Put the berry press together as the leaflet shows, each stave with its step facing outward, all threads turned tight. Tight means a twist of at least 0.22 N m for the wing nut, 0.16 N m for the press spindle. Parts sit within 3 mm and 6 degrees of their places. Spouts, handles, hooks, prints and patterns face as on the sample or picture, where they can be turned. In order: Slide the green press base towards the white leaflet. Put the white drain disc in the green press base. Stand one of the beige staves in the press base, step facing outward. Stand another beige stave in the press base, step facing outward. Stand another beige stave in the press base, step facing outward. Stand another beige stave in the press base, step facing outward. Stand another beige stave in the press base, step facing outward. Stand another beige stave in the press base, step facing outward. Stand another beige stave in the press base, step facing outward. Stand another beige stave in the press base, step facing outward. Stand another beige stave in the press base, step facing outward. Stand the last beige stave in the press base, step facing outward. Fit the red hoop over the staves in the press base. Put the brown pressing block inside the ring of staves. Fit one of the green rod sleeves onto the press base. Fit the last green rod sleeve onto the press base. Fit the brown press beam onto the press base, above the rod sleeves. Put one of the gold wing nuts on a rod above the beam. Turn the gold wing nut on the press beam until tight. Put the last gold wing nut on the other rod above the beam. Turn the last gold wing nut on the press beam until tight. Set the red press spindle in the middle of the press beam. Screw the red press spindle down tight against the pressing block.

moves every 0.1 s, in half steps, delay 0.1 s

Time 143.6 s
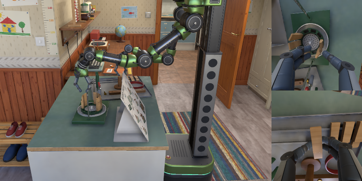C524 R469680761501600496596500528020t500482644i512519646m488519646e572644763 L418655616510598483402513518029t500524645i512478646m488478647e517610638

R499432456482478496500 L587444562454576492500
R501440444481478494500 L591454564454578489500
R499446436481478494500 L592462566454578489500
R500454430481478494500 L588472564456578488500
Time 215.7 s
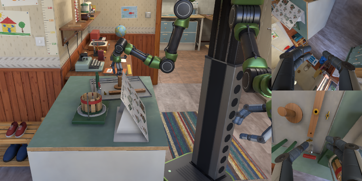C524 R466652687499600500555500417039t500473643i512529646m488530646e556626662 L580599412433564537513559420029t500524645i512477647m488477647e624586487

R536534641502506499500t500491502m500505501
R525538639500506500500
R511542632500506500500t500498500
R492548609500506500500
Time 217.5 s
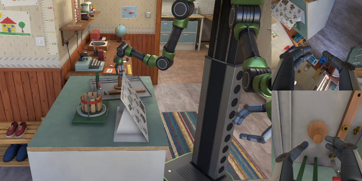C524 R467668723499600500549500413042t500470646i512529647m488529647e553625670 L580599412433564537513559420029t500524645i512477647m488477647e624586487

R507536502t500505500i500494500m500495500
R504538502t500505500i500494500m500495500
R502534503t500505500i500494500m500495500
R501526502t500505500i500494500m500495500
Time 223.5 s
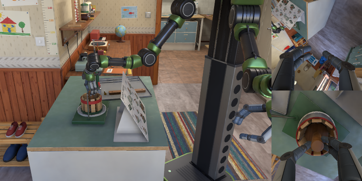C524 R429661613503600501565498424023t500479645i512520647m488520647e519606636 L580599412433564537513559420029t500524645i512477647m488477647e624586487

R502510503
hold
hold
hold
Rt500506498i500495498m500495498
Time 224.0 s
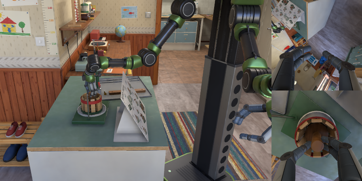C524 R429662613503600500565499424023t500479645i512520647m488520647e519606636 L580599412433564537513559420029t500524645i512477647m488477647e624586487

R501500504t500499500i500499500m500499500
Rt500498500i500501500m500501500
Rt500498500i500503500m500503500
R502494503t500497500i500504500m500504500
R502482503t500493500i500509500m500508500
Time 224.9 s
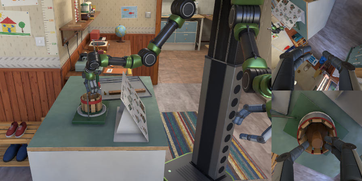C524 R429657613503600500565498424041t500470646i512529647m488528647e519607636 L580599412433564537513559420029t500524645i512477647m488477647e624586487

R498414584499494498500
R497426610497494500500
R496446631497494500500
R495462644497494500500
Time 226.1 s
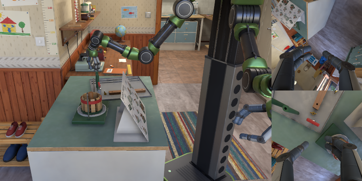C524 R426639674505600497572494431042t500470646i512529647m488529647e518610664 L580599412433564537513559420029t500524645i512477647m488477647e624586487

R494548642498494501500
R495558634500494500500
R497572612500494500500
R498578587500494500500
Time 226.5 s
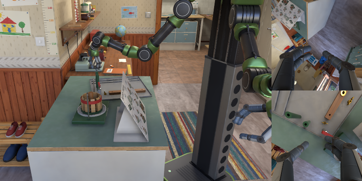C524 R424645694505600496574494434042t500470646i512529647m488529647e518609671 L580599412433564537513559420029t500524645i512477647m488477647e624586487

R500568553
R502548529
R501528512
hold
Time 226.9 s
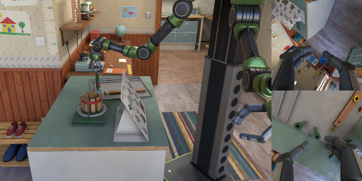C524 R424656705505600496576493436042t500470646i512529647m488529647e518608675 L580599412433564537513559420029t500524645i512477647m488477647e624586487

hold
hold
hold
R504508505t500505500i500494500m500495500
R505514506497500500500
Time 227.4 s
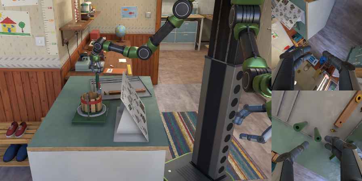C524 R424658706505600496576494435042t500470646i512529647m488529647e518608676 L580599412433564537513559420029t500524645i512477647m488477647e624586487

R508522507t500505500i500494500m500495500
R509530508t500505500i500494500m500495500
R508536507t500505500i500494500m500495500
R505540506t500505500i500494500m500495500
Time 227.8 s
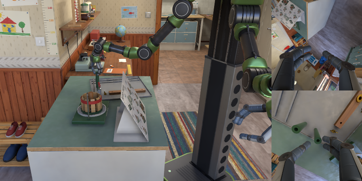C524 R425661706505600495576493436028t500477646i512522647m488523647e519608676 L580599412433564537513559420029t500524645i512477647m488477647e624586487

R502534503t500505500i500494500m500495500
R501528504t500505500i500494500m500495500
Rt500505500i500494500m500495500
Rt500505500i500494500m500494500
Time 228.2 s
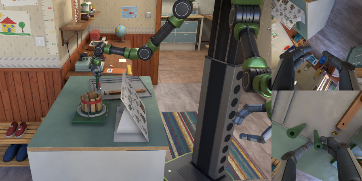C524 R426666707505600495576493436017t500482646i512515647m488518647e519609676 L580599412433564537513559420029t500524645i512477647m488477647e624586487

Rt500501500i500498500m500499500
R501504502t500511495i500491496m500492496
Rt500521490i500484492m500484493
Rt500527485i500478489m500479490
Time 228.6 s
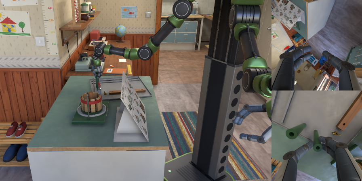C524 R426666707505600495576493436012t500484646i512513647m488515647e519609676 L580599411433564537513559420029t500524645i512477647m488477647e624586487

hold
Rm500479490
R500494503
R500486503t500524487i500478489
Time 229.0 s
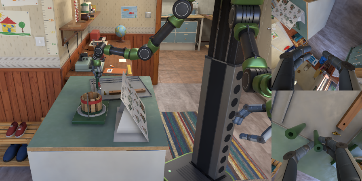C524 R426667707505600495576493436009t500487644i512512646m488514646e519609676 L580599412433564537513559420029t500524645i512477647m488477647e624586487

R500468503
R501454502
R502434499500498500500
R501420492500496500500
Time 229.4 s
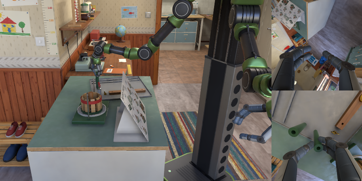C524 R425662707505600495576493436009t500487644i512512646m488514646e519609676 L580599412433564537513559420029t500524645i512477647m488477647e624586487

R502402476500490500500
R504392455500486500500
R504390432500484500500
R505396414499482498500
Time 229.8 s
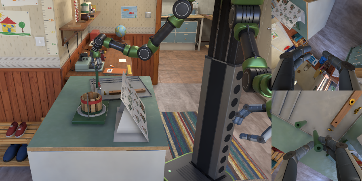C524 R426645702505600496580493440009t500487644i512512646m488514646e519608674 L580599412433564537513559420029t500524645i512477647m488477647e624586487

R506404398499482498500
R506412388499482498500
R507420382499482498500
R506426378499482498500
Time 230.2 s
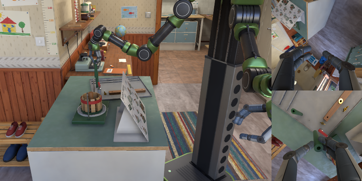C524 R426631687506600496585493447009t500487644i512512646m488514646e517608669 L580599411433564537513559420029t500524645i512477647m488477647e624586487

R506432375499482498500
R507438372498482501500
R507444370498482501500
R507452372498482501500
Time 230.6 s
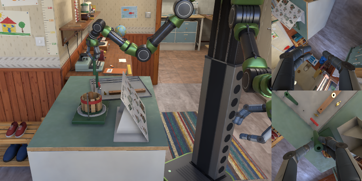C524 R427619666506600497590493456009t500487644i512512646m488514646e514607661 L580599412433564537513559420029t500524645i512477647m488477647e624586487

R506470388499484498500
R506490411499488498500
R504504445
R502512473
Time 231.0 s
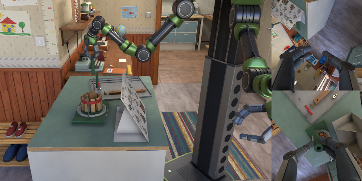C524 R428613647506600498593493464009t500487644i512512646m488514646e513605653 L580599411433564537513559420029t500524645i512477647m488477647e624586487

hold
R501508502
hold
hold
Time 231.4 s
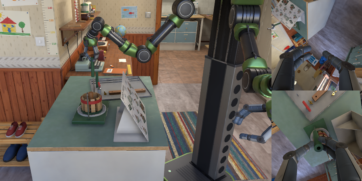C524 R428614643507600497594493466009t500487644i512512646m488514646e513605651 L580599412433564537513559420029t500524645i512477647m488477647e624586487

hold
hold
R500504503
R501506504499498498500
R500510503
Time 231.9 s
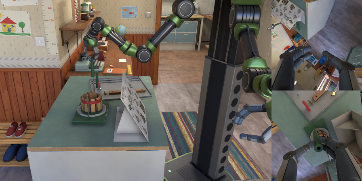C524 R428614643507600497594493466009t500487644i512512646m488514646e513605651 L580599412433564537513559420029t500524645i512477647m488477647e624586487

R501510504499500496500
R500512503
R500510503
R500510503t500523488i500477488
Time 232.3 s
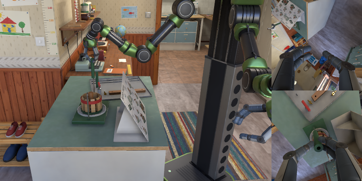C524 R428616643509600497594491466009t500487644i512512646m488514646e513605651 L580599412433564537513559420029t500524645i512477647m488477647e624586487

R501510504
R502512503
R502512503
R502514503
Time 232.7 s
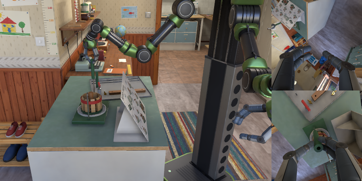C524 R428617643509600497594491466009t500487644i512511646m488514646e513605651 L580599412433564537513559420029t500524645i512477647m488477647e624586487

R501500504 L500500507
R501500504
hold
hold
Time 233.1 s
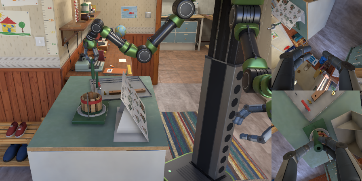C524 R428617643509600497594491466009t500487644i512511646m488514646e513605651 L580599412433564537513559420029t500524645i512477647m488477647e624587487

hold
hold
hold
hold
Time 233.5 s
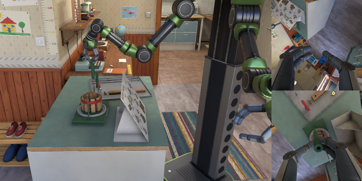C524 R428617643509600497593491466009t500487644i512511646m488514646e513605651 L580599412433564537513559420029t500524645i512477647m488477647e624587487

R504500505 L501498504
hold
R504500505502500499500
hold
R502504503
